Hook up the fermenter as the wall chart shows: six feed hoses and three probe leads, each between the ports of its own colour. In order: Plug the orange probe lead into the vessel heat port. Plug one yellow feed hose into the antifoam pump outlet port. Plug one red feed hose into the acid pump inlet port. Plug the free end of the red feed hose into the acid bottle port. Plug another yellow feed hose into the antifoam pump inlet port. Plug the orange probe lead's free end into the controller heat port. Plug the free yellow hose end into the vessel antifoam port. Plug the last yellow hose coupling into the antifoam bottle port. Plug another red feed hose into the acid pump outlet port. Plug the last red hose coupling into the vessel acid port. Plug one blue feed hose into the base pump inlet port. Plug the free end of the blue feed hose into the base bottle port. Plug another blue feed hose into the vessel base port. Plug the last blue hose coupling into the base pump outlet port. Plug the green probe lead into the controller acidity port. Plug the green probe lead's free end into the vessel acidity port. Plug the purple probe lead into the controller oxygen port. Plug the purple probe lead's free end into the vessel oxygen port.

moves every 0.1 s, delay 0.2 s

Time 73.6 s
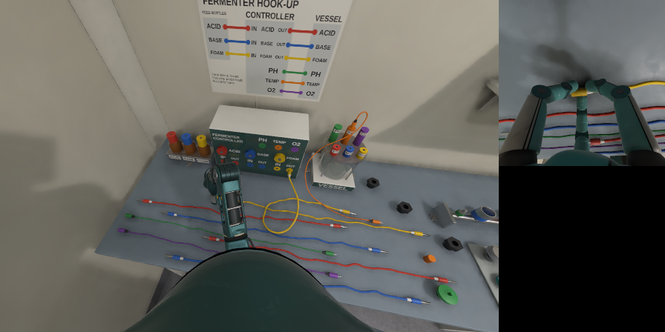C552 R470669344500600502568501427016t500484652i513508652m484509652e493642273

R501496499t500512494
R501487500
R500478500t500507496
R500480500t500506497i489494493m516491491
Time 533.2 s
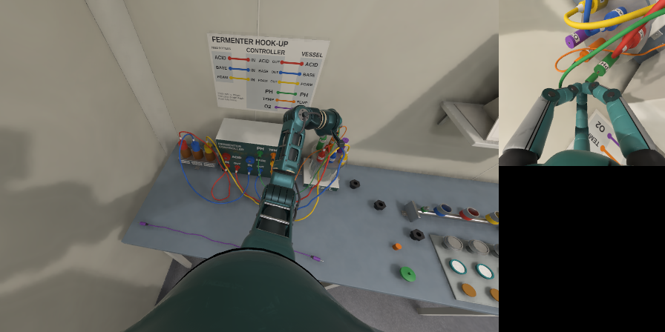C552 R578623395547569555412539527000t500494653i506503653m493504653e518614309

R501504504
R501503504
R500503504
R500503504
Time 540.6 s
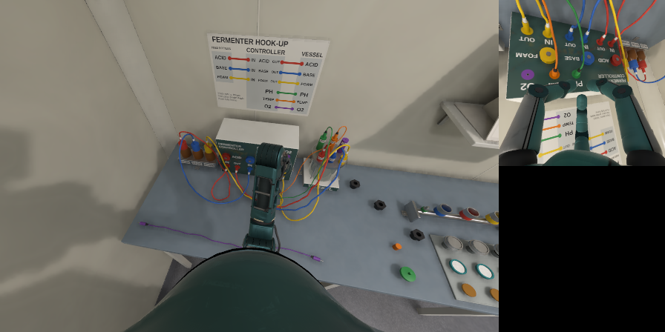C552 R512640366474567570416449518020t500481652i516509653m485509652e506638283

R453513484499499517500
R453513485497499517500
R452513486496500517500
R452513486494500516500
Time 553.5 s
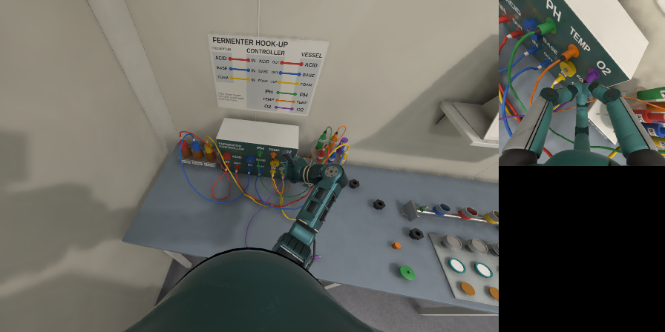C552 R540654375487560579598495520000t500494652i504503652m494503653e527634283

R503497522
R502501518m532482472
R503500515m533481470
hold
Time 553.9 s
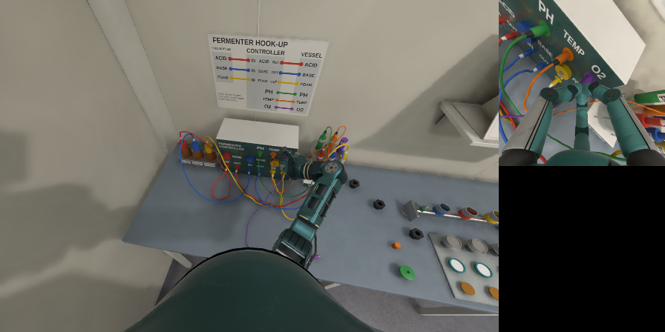C552 R541653378487561578598495520000t500494652i505503652m493504653e528633285

R502499515
hold
hold
hold
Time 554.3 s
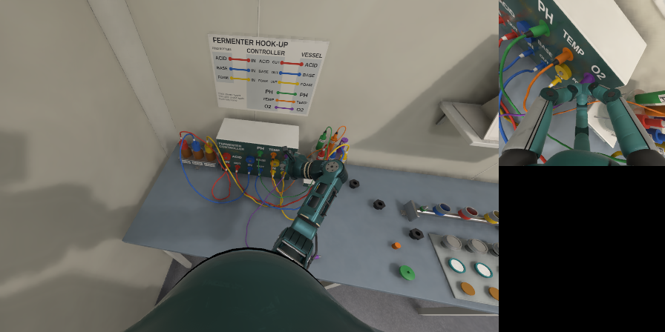C552 R541653378487561578598495520000t500494652i505503652m493504653e528632286

R501500513
R501500512
R500500513m533481470
R500500515
R501499516
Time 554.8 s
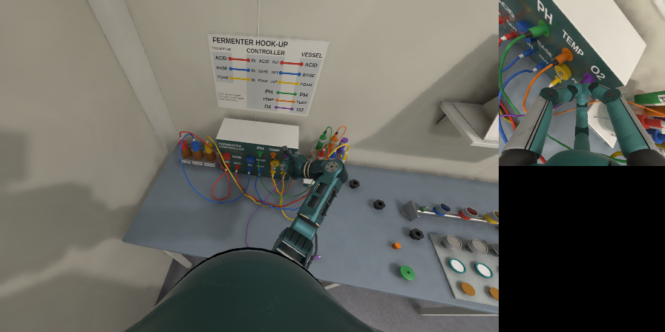C552 R541653378487561578598495520000t500493652i505503652m493504653e528632285

R503499516
R503500516
R503501516
R502502515
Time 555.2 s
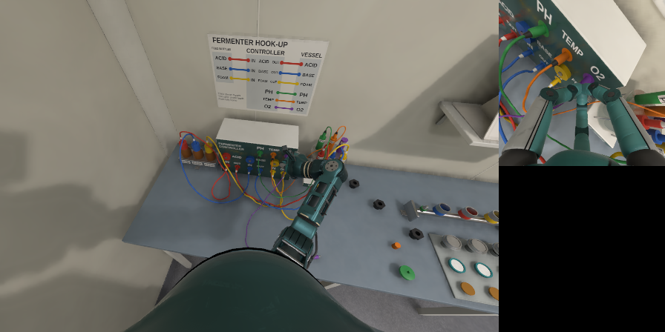C552 R541653379487561578598495520000t500493652i504503652m493504653e528632286

R501502515
hold
R501501515
R501500515
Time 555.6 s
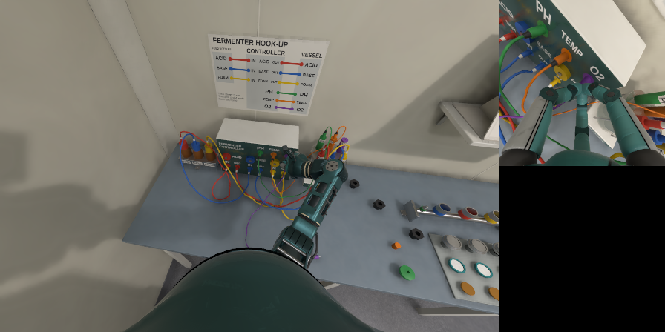C552 R541653379487561578598495520000t500493652i504502652m493504653e529632287

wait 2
R501501514
R501501513
R500500514
R500500516
R501499517
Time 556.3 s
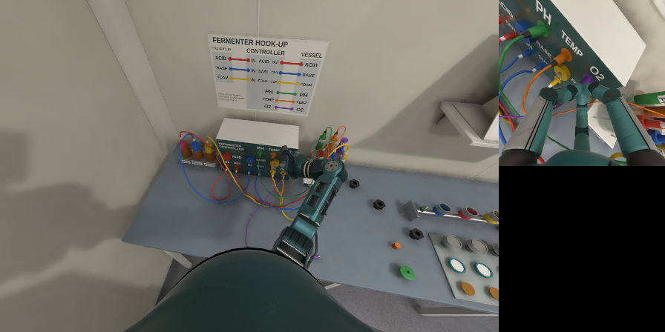C552 R541653379487561578598495520000t500493652i504502652m493504653e528632286

R502499517
R503500517
R503502517
R502502518
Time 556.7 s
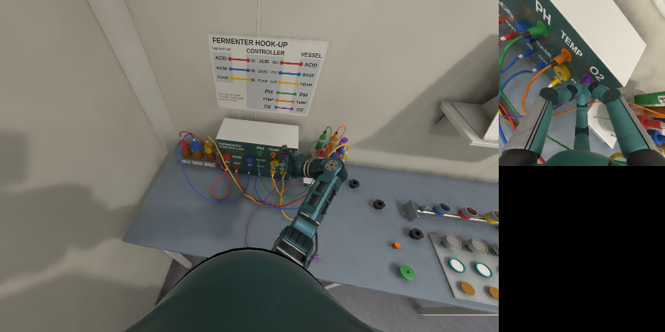C552 R541653379487561578598495520000t500493652i504502652m493504653e529632287

R501503518
R501502518
R501501518
hold
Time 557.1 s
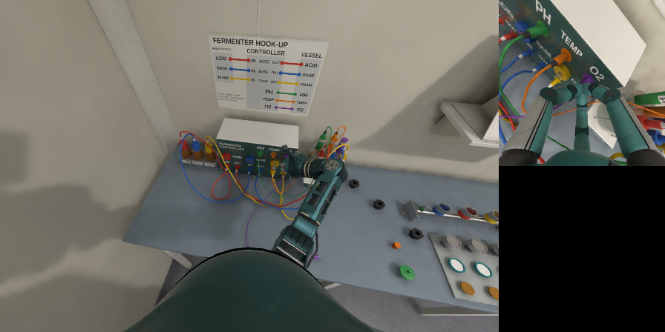C552 R541653379487561578598495520000t500493652i504502652m493504653e529631287

hold
R500500508t500523484i473484476m530483474
R500499500t500509493i487493489m515491487
R499500498t500493499i506504499m497502497
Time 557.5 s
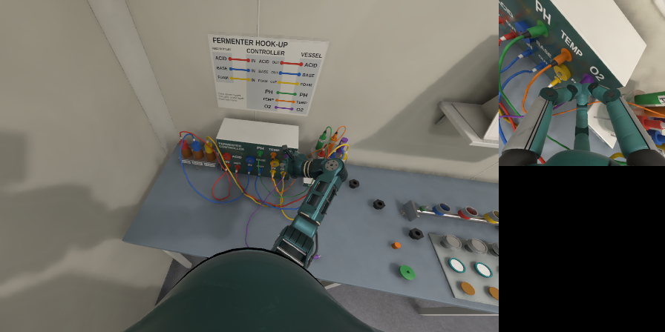C552 R541653379487561578598495520000t500493652i504502652m493504653e529631287

R499499496t500497501i504502501m499501500
R499497493t500493502i508504502m494504501
R500495492t500489501i511506501m490506501
R502491493t500485500i514508500m487508500
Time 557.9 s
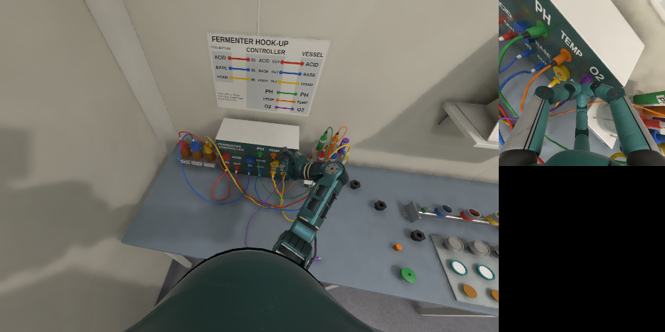C552 R541653375488560579598494520003t500489651i508504651m491505651e527633281

R504487494
R504486493
R503487491
R502492493
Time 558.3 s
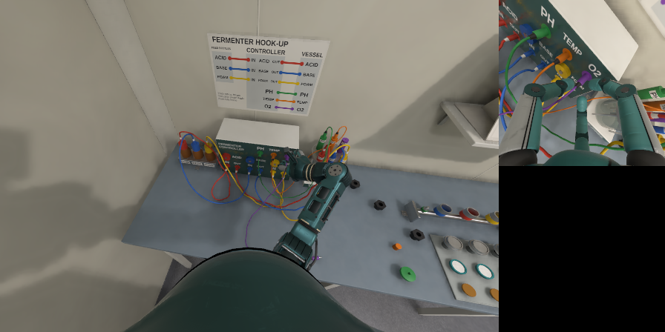C552 R541649373488559580598494519028t500477652i519511652m481511652e528634281

hold
hold
R500500501
hold
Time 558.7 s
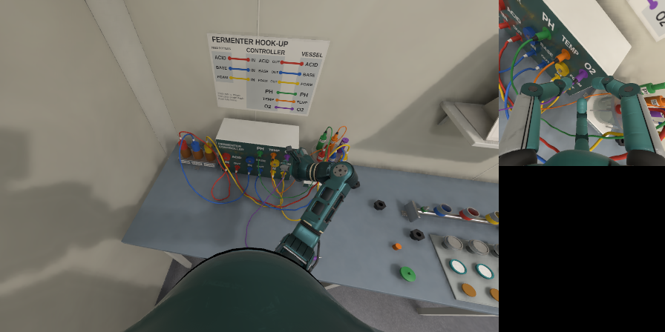C552 R543645370488559580598494519036t500473652i523513652m477513652e528634280

hold
R499496491
R499492483t500503500i498499500m502499500
R499492478501500498500t500505500i496498500m504497500
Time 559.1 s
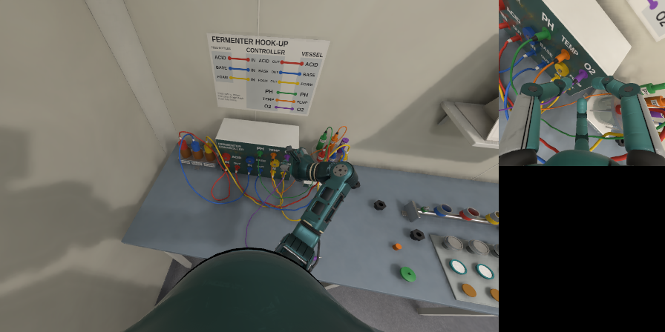C552 R543645370488559579598494519036t500473652i523513652m477513652e528634280

R498495477501499495500t500505500
R497506481502498491500t500505500i496498500m504497500
R497515486503497487500t500504500i496498500m504498500
R497520488503495484500t500503499i496497498m505497498
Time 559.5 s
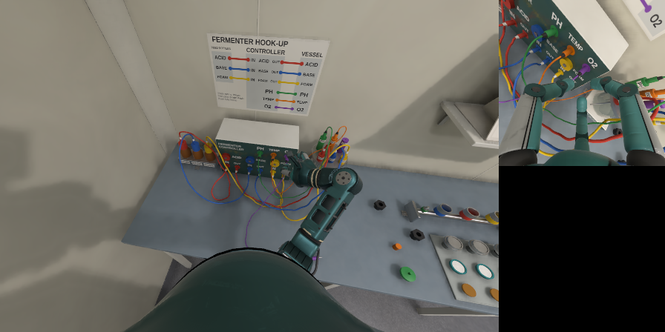C552 R542642362490559580598490520029t500478652i520512652m480511653e527637275

R497522488502494483500t500511495i486492493m515491492
R497522488501494482500t500502499i498499499m503498499
R498521487501494482500t500507497i492495496m508495496
R499519487500494483500t500494503i506503504m492504504
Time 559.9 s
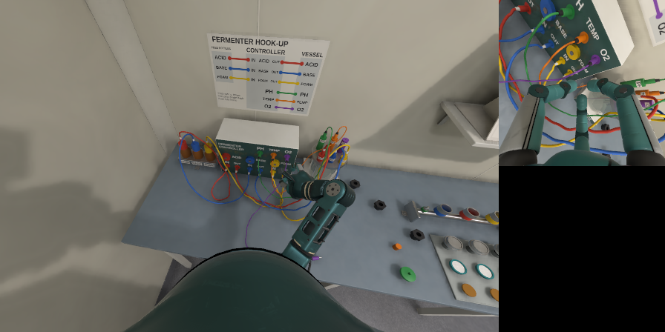C552 R541650356497557582591468525014t500484651i514508650m488507650e520641268

R499518486499493484500
R499516486498492484500
R500515486498492483500
R501514486498492483500
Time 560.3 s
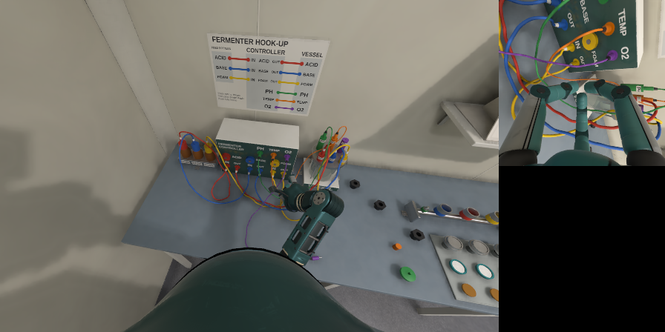C552 R541659350504556583577445534015t500483652i513508651m487507651e514644262

R501512486497491484500
R502510486496491485500
R502509485496491485500
R503508485496491484500
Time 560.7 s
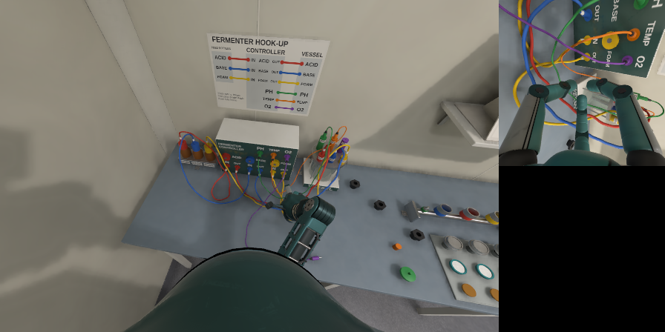C552 R541665343507557581555430545020t500481652i516509652m484509652e509646257

R503507486495491485500
R503506486495490485500
R503505486494490485500
R504505486493491486500
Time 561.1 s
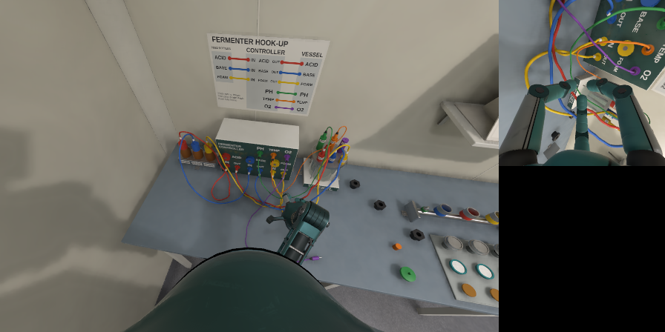C552 R542669337510561579531423556020t500481652i516509652m484509652e506647253

R504504485493491486500
R504504485492490486500
R505503486491491487500
R505503486490491488500
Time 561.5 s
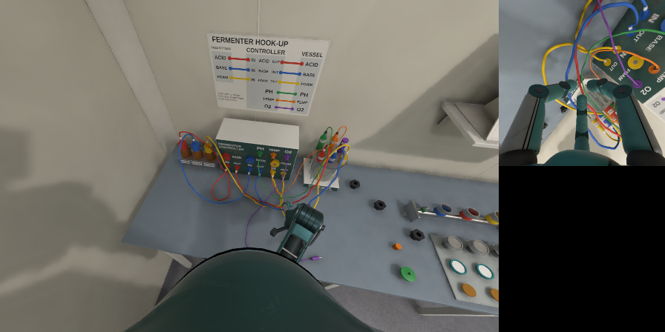C552 R544671331512565575507424565020t500481652i516509652m484509652e503647250

R504503486490491488500
R504504486490491488500
R504504487489491488500
R504504487488491489500
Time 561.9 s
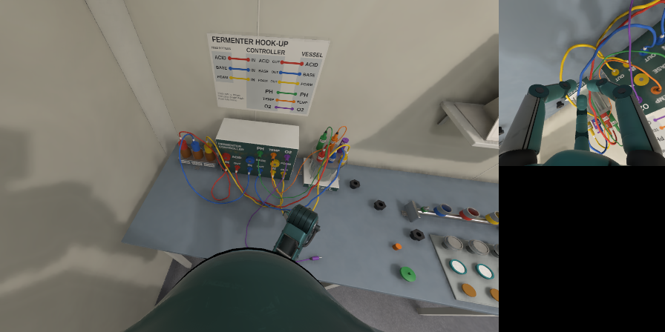C552 R546673324515573566480436575020t500481652i516509652m484509652e502648248

R504504487487491490500
R504505488486492490500
R503505489486492490500
R502505490486492491500
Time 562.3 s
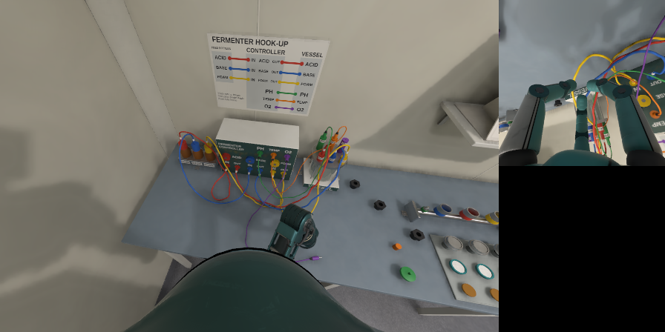C552 R548674318519580557462453580020t500481652i516509652m484509652e501648247

R502506490486493492500
R501506490485493492500
R501506491485493492500
R500507493485493493500
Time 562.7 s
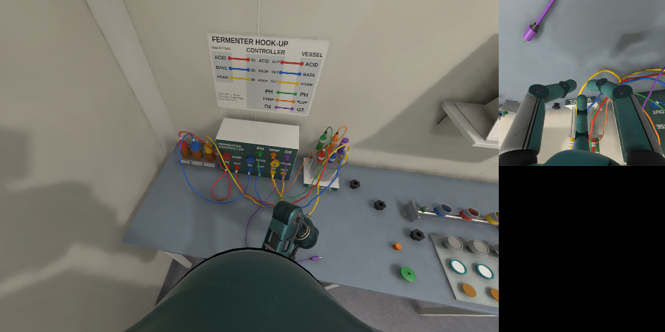C552 R549677313525588541447477581020t500481652i516509652m484509652e501648248

R500507493484493493500
R499507493484493493500
R498507494485493493500
R498507495484493493500
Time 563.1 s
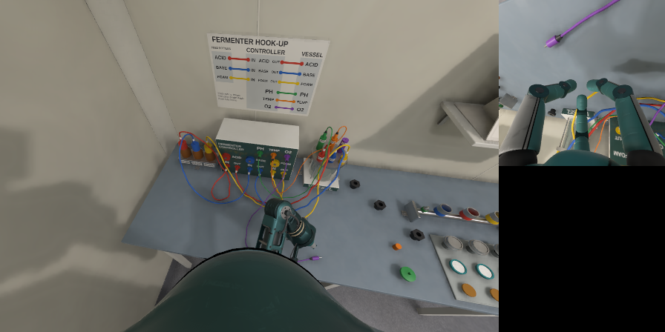C552 R550680308532592520436506577020t500481652i516509652m484509652e501648249

R498507495484494493500
R498507495485494493500
R497507495485493492500
R497507495484493492500
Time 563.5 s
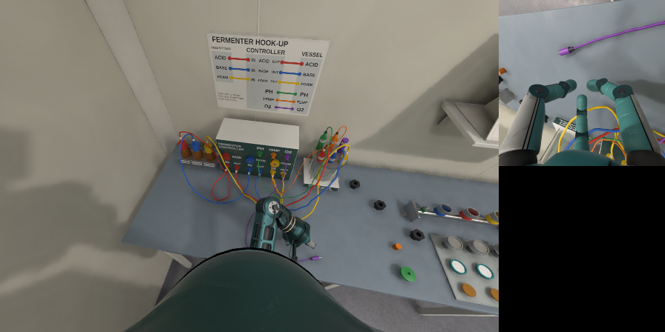C552 R549683305541591502430530565020t500481652i516509652m484509652e501647252

R498507495484493493500
R498506495485493493500
R498506495486494493500
R499506495488495494500
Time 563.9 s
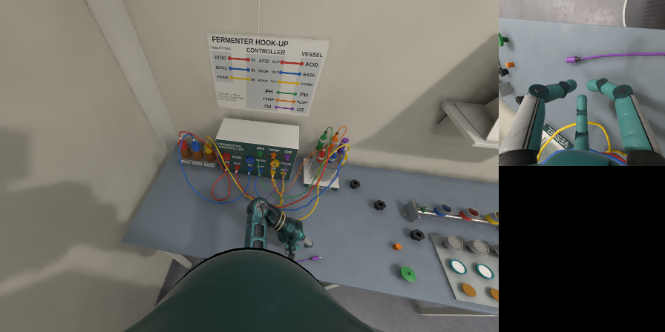C552 R549686302551585487429550550020t500481652i516509652m484509652e500647253

R500505495490496496500
R500502497494497498500
hold
hold
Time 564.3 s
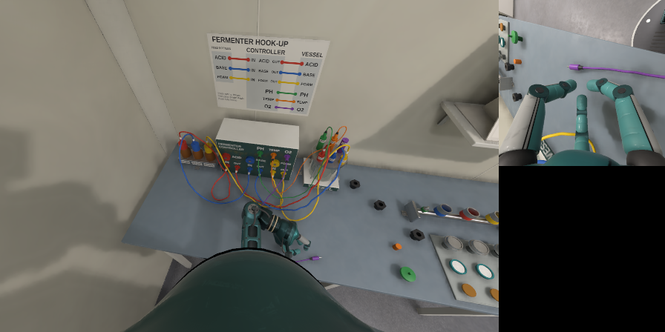C552 R548688300560576475431565532020t500481652i516509652m484509652e499647254

hold
R501503495500496500500
R502506491500490500500
R503508488501486500500
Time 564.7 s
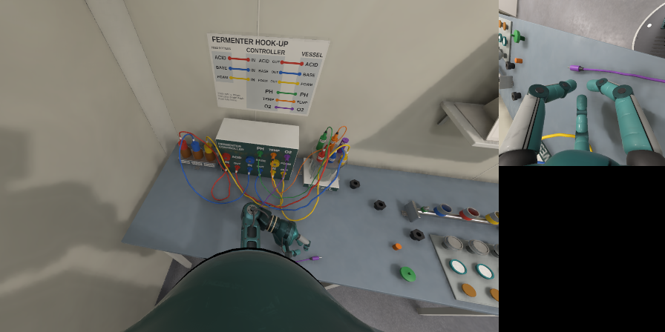C552 R548688299562574475431567528020t500481652i516509652m484509652e499647254

R504509486501485500500
R504508486500485500500
R505508487500486499500
R506509492501491499500
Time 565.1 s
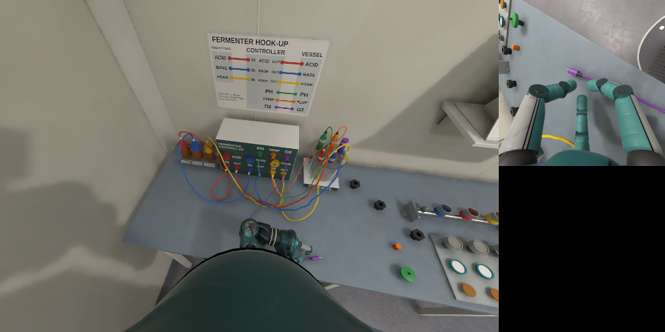C552 R550692295565574486427567516020t500481652i516509652m484509652e499648241

R506509496501495500500
R507508499
R507509499
R507508499
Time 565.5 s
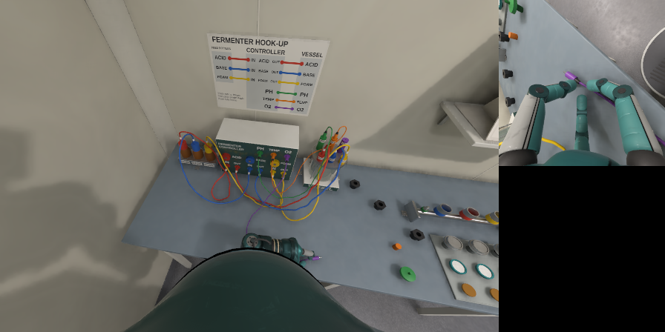C552 R553696291567574497426567505020t500481652i516509652m484509652e499647231

R506506500
Ri502501501
Rt500503500i501500502m499500502
Rt500505500i499499502m501499502
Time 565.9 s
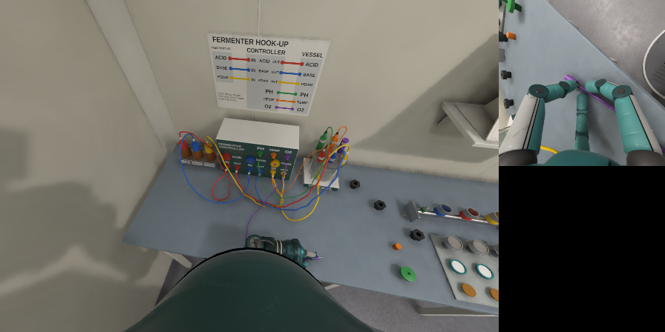C552 R555698291567574497426567505017t500481652i513508651m486508651e498647231

Rt500505500
R501504499t500505500i498499501m502499501
Rt500505500i498499501m502499501
Rt500505500i498499501m502499501
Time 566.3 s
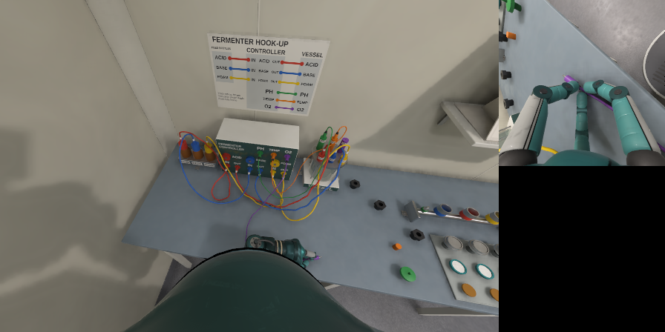C552 R555698291567574497426567505009t500486652i510506651m489506651e498647231

Rt500505500i498499501m502499501
Rt500505500i497498501m503498501
Rt500505500
Rt500506499i496498500m504498500
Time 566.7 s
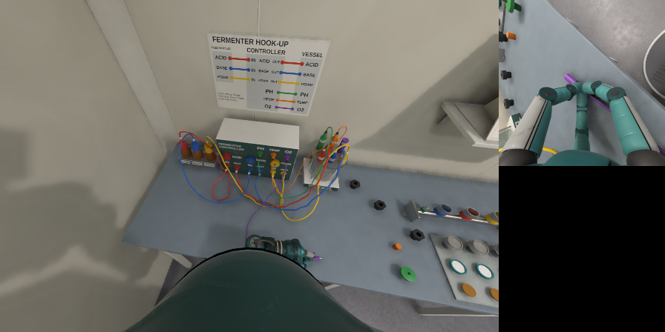C552 R556698291567574497426567505002t500492653i508505652m492505652e498647231

Rt500504498i498499499m502499499
Rt500509496i491495495m509495495
hold
Rt500508496i491495495
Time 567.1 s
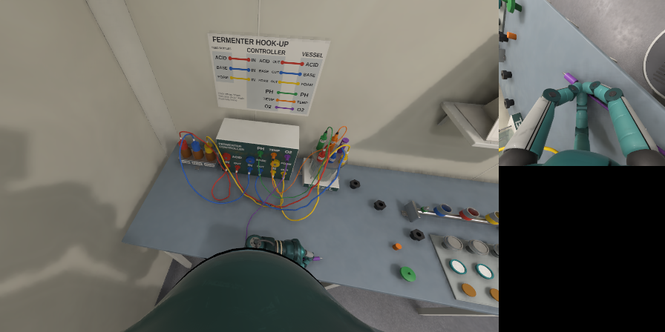C552 R555698291568574497426568505000t500494654i507504653m492504653e499647231

R501501499t500508495i490494494m510494494
R501494499t500509495i489493494m511494494e500491501
R501484500t500510495i487493493m512493493e500482501
R500477501t500509495i488493493e500478501
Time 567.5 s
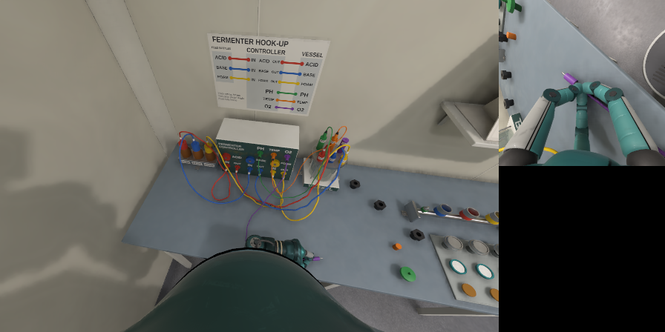C552 R555698291567574497426567505000t500495653i507504653m493504653e498647231

R499476500t500510495e500479500
R499479499t500511494i486492491m514492491e500480500
R500485500i485491491m515492491e500480502
R501493500t500512493i484491490m516491490
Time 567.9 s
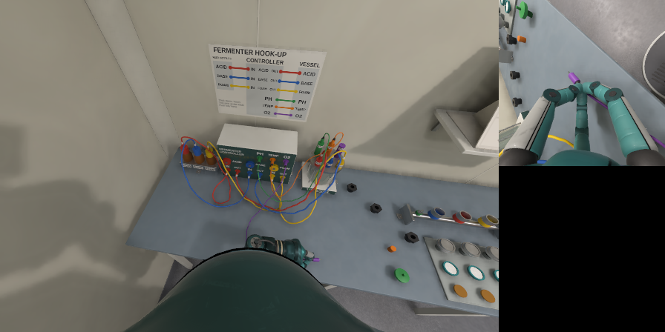C552 R555698291567574497426567505000t500495653i507504653m493504653e498647231

Rt500513492i483490489m517490489
Rt500514492i482490488m518490488
Rt500515491i481489487m519489487
Rt500516491
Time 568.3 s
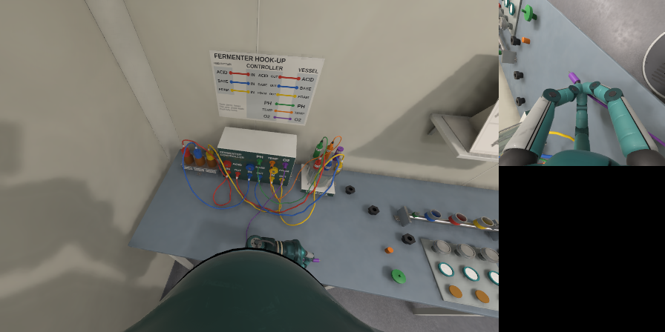C552 R555699291567574497426567505000t500495653i507504653m493504653e498647231

Rt500517490i479488485m520488485
Ri478487485m521488485
Rt500518489i477487484m522487484 B501500498
Rt500519489i477486483m523487483 B502500495
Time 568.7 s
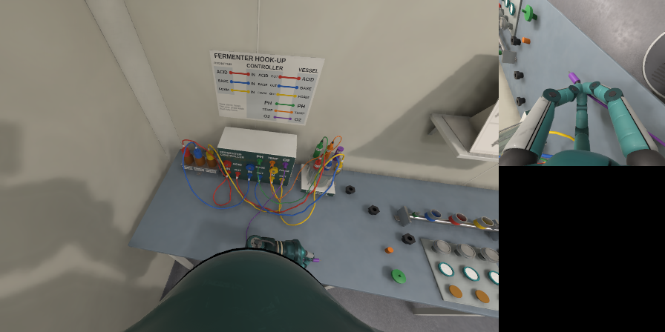C552 R556699291567574497426567505000t500495653i507504653m493504653e498647231

Rt500520488i476486482m524486482 B503500492
Rt500521487i475485480m525486481 B504500490
Rt500521486i474485479m526485480 B505500488
Rt500522486i473484479m527485479 B505500487
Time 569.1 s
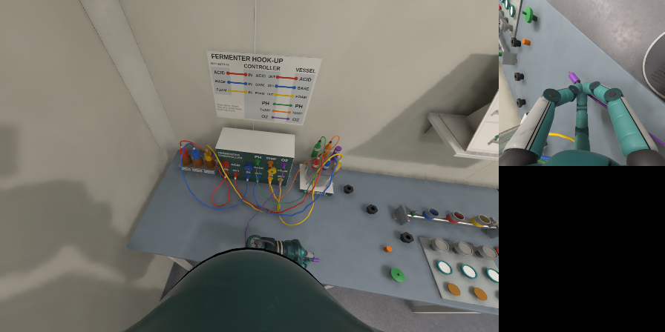C552 R556699291567574497426567505000t500495653i507504653m493504653e498647231

Rt500522485i473484478 B506500485
B506500484
B507500484
B507500483
